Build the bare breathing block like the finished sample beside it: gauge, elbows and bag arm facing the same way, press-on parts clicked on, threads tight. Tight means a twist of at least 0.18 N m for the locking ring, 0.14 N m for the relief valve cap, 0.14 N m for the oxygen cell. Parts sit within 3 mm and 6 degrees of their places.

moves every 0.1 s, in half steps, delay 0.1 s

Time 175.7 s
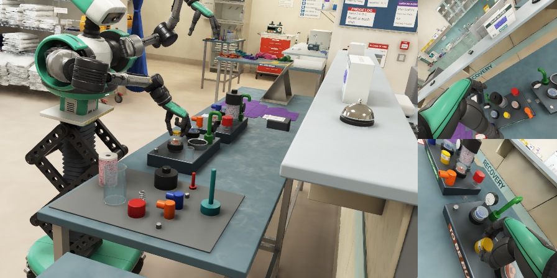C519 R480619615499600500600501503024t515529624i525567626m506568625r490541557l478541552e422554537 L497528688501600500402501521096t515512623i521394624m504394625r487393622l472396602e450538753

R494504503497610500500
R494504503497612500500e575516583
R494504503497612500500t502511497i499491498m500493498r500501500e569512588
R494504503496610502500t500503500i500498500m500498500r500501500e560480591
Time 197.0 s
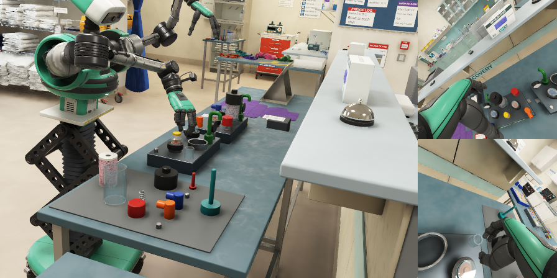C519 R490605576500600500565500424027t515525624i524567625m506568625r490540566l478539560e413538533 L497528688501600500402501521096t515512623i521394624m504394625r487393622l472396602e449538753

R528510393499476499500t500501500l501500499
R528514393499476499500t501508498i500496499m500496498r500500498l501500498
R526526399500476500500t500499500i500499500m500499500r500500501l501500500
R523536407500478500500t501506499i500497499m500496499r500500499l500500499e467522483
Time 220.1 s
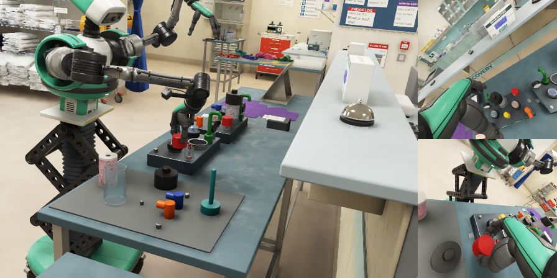C519 R488604561500600499452500588040t515519624i524574625m506574625r490542556l478541551e422548537 L497528688501600500402501521096t515512623i521394624m504394625r487393622l472396602e449537753

R530504585500470500500e556496552
R525506567501476499500e546500545
R517510546501484499500
R509510525501490499500
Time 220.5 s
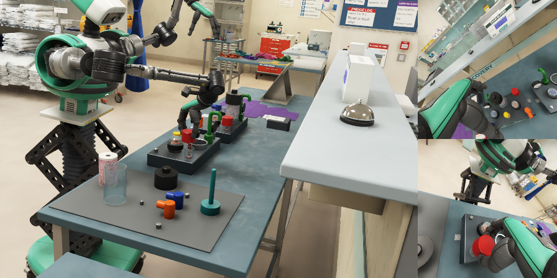C519 R493605575500600500437500578040t515519624i524574625m506574625r490542556l478541551e431548546 L497528688501600500402501521096t515512623i521394624m504394625r487393622l472396602e449537753

R503508508500496500500
hold
hold
hold
R499500501
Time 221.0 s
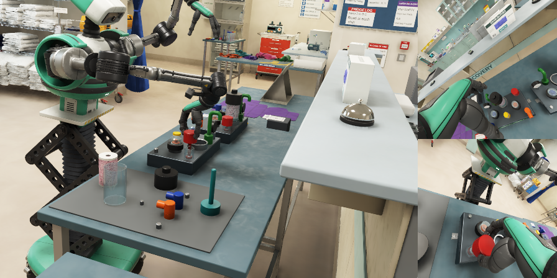C519 R494606576500600500435500576040t515519624i524574625m506574625r490542556l478541551e433549547 L497528688501600500402501521096t515512623i521394624m504394625r487393622l472396602e449537753

hold
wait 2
R500500500499500501500
R501504501
R501516501499500501500
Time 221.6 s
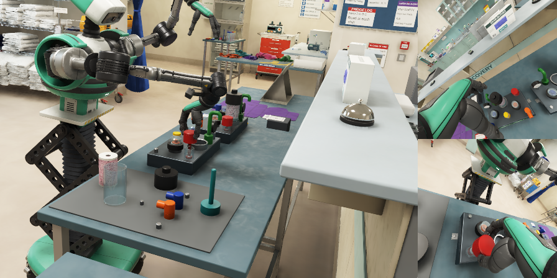C519 R494607577499600499435500576040t515519624i524574625m506574625r490542556l478541551e433549548 L497528688501600500402501521096t515512623i521394624m504394625r487393622l472396602e449537753

R500524500t502520496r500501499l500501499
R500524500
R499520501
R499516501
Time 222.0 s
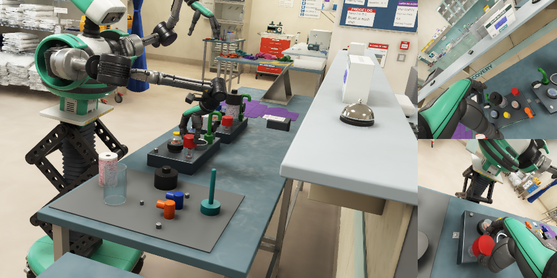C519 R494611577499600499436500576040t515519624i524574625m506574625r490543555l478542550e433551548 L497528688501600500402501521096t515512623i521394624m504394625r487393622l472396602e449537753

R499514499500506500500
R499508499500542500500e473496470
R500504500500582500500e447494443
R500500500500604500500
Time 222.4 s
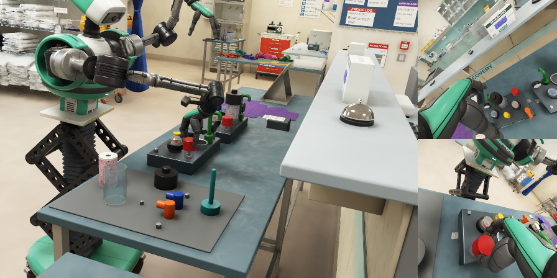C519 R494613577498600499460501592040t516518624i524574625m506574625r490543555l478542550e428551542 L497529688501600500402501521096t515512623i521394624m504394625r487393622l472396602e449537753

R499500499501608499500m500492498e417488431
R497502500501608499500
R499502501501606499500
R499502501501602499500e428474463
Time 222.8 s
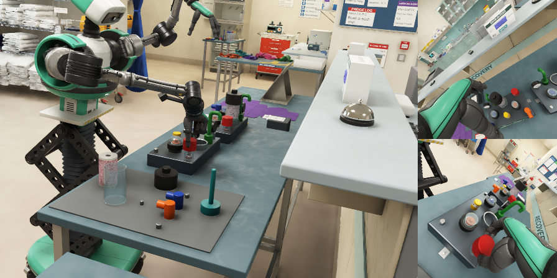C519 R494613576498600500535501594040t515518624i524574625m506574625r490543555l478542550e411548530 L496528688501600500402501521096t515512623i521394624m504394625r487393622l472396602e449537753

R499502501501596499500
R499502501500586500500
R499500501500576500500
R499502501500570500500e483478498
